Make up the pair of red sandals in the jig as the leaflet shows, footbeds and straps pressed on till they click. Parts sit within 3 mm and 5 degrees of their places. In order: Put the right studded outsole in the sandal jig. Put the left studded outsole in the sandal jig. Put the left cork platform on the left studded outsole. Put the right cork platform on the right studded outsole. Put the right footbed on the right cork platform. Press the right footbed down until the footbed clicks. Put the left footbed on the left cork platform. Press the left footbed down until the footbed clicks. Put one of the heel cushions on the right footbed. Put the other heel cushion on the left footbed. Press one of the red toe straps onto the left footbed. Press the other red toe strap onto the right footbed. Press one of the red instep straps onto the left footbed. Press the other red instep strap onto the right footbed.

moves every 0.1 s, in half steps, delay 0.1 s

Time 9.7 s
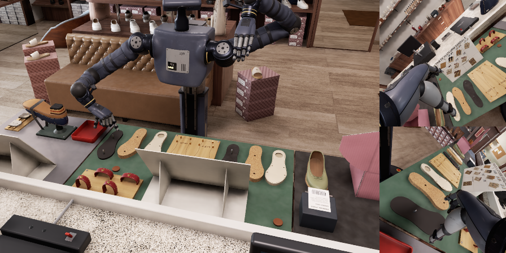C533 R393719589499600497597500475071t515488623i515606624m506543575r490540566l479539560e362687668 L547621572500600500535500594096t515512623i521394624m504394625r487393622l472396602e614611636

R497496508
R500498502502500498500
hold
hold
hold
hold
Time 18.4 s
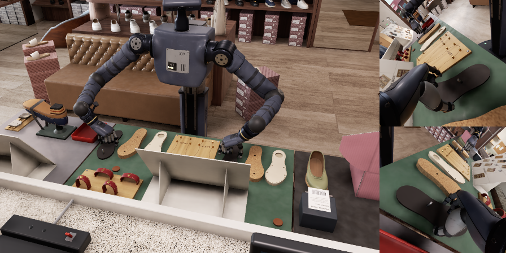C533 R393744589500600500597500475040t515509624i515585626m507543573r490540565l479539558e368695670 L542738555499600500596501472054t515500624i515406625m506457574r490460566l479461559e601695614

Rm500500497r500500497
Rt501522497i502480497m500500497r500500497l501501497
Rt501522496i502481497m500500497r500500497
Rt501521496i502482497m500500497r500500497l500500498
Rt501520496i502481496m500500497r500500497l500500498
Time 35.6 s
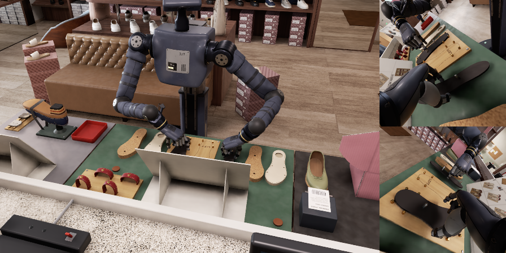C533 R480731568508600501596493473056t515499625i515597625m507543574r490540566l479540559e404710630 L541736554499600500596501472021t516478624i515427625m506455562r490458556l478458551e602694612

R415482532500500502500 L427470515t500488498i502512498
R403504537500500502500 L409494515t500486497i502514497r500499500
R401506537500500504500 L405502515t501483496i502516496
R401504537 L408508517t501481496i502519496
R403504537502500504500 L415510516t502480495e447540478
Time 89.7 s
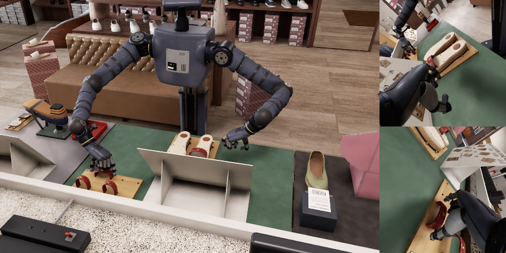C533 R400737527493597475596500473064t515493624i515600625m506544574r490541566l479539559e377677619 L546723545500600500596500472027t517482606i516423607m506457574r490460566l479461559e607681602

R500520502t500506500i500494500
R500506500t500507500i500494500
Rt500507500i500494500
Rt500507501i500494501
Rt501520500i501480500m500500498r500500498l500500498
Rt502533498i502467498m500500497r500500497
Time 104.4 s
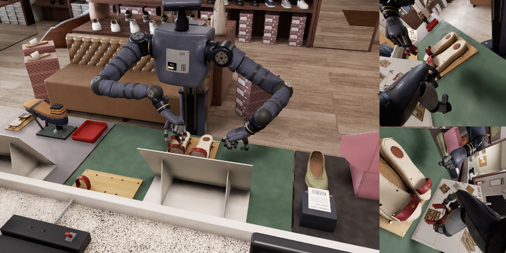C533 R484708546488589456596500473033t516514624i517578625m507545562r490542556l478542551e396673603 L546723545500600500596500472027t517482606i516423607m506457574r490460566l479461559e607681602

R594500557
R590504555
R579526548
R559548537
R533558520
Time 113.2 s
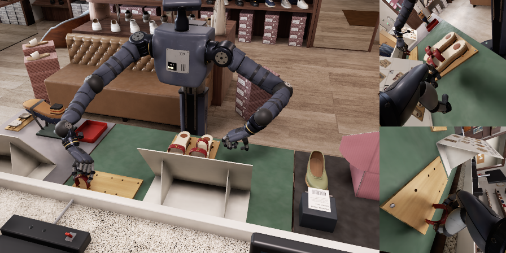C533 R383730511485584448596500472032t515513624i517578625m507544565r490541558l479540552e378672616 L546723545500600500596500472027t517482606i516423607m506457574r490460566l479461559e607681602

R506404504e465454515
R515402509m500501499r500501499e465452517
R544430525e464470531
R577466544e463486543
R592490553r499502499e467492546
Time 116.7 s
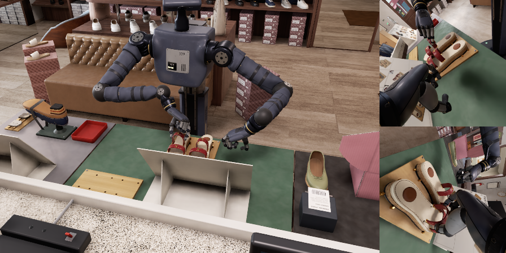C533 R483722569485585449596501473033t513513624i513577625m507545563r490543556l478541551e389685614 L546723545500600500596500472027t517482606i516423607m506457574r490460566l479461559e607681602

R500512502
R500512500
hold
hold
R500500500
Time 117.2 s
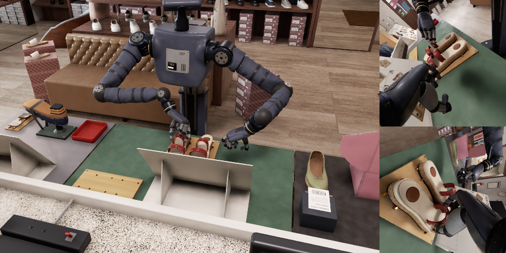C533 R483724569485585449596501473033t513513624i513577625m507545563r490543556l478541551e389686615 L546723545500600500596500472027t517482606i516423607m506457574r490460566l479461559e607681602

hold
R500502500
R500510500
R500520500
R498526500
R498530500
R498528498504500502500t507536491i506466490
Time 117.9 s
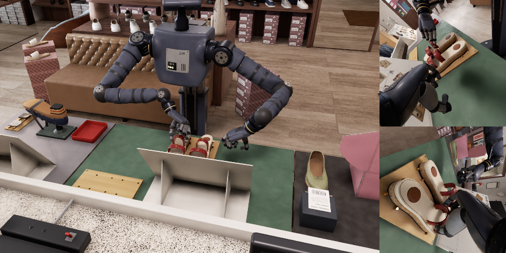C533 R483725570485584448596500472033t511512624i513577625m507545563r490543556l478541551e389688616 L546722545500600499596500472027t517482606i516423607m506457574r490460566l479461559e606681602

R498528498
hold
hold
R498514498t505528495i504474494e496492496
R498502498t501510499i501491499
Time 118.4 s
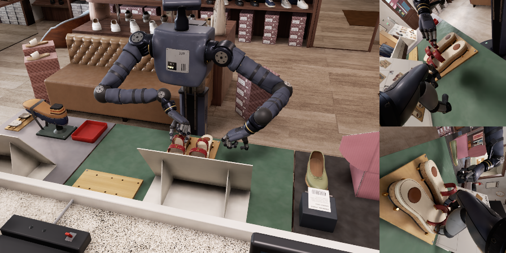C533 R483725570485584448596500472034t511512624i514577625m507545563r490543556l478541551e389687615 L546723545500600499596500472027t517482606i516423607m506457574r490460566l479461559e606681602

R500500498t499499500i500501500
R500498500t499498500i500502500
R498478500t499497500i500503500
R496454500t499497500i500504500
R480444502508500497500t502495500i501508500m500499505r500498504l500500503
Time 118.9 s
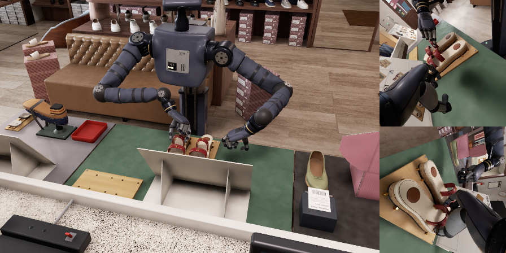C533 R483722569484585450596501472039t511508624i513580625m507545563r490543556l478541551e389684613 L546723545500600500596500472027t517482606i516423607m506457574r490460566l479461559e607681602

R460448505516500495500t503497500m500499506r500499503l500499503
R431476505525500492500t503499501m500500506r500498507l501498506
R413506508533500490500t502501501i501501501m500500506r500500504l500499503
R403522509535500489500m500500505r500500504l500500503
R403526509535500489500t501501500m500500504r500500502l500500502
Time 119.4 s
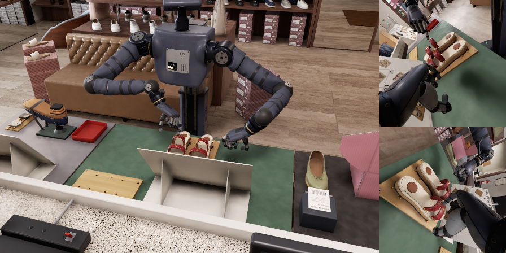C533 R467716572490594468596501473045t514505625i515587625m507544571r490541563l478540556e373673622 L546723545500600500596500472027t517482606i516423607m506457574r490460566l479461559e607681602

R405526507537502489500r500500502
R411524507535502489500
R427520507529500492500r500499501l501500501
R447516506521500494500r500499501
R474508504510500497500
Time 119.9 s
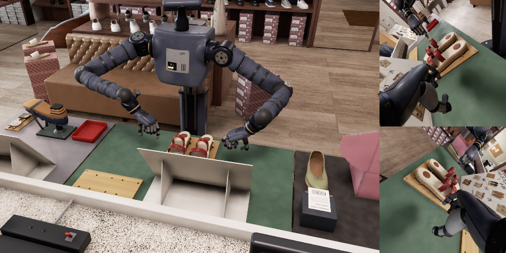C533 R445722574499600497596500472044t515506625i515587626m507544574r490541565l479540559e363670634 L546723545500600500596500472027t517482606i516423607m506457574r490460566l479461559e607681602

R492502501r500500501l500499501
hold
hold
hold
hold
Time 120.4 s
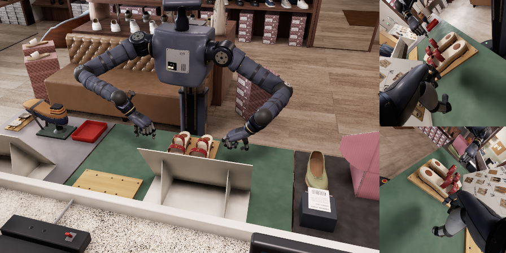C533 R443723575500600499596500472044t515506625i515587626m507544574r490540566l478539560e363670635 L546723545500600500596500472027t517482606i516423607m506457574r490460566l479461559e607681602

hold
hold
hold
hold
hold
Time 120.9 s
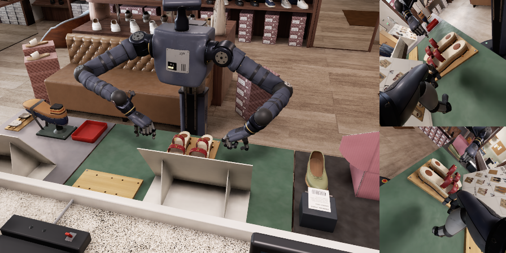C533 R443723575500600499596500472044t515506625i515587626m507544574r490540566l478539560e363670635 L546723545500600500596500472027t517482606i516423607m506457574r490460566l479461559e607681602

hold
hold
hold
hold
hold
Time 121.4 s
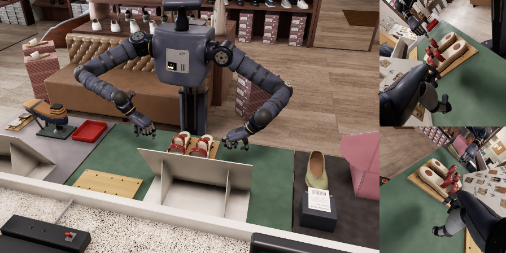C533 R443723575500600499596500472044t515506625i515587626m507544574r490540566l478539560e363670635 L546723545500600500596500472027t517482606i516423607m506457574r490460566l479461559e607681602

done
